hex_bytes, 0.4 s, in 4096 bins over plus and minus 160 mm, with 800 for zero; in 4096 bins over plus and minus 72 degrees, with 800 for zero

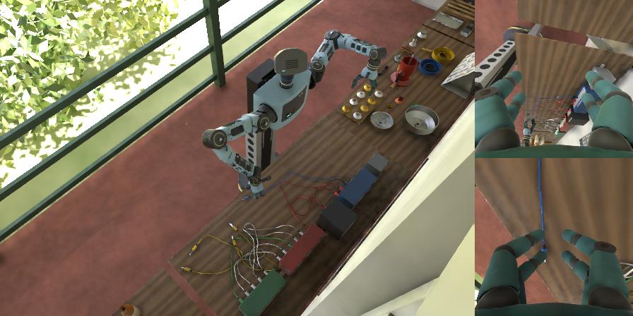R 31 1720 841, 5 100 1, 39 -1 -92, 23, tips 19 -20 131, 19 19 131, -19 19 131, -19 -19 131. L 656 1458 1362, -16 96 -22, 83 1 -56, 88, tips 19 52 131, 19 -52 131, -19 -52 131, -19 52 131. Base. Camera 2594, -4 85 53, 100 5 0

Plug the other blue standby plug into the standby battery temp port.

74176A8C28077FF810CB18008008008008008008008008008008008007FE7FF800800800800356800800800800800800800800800800800800800800800
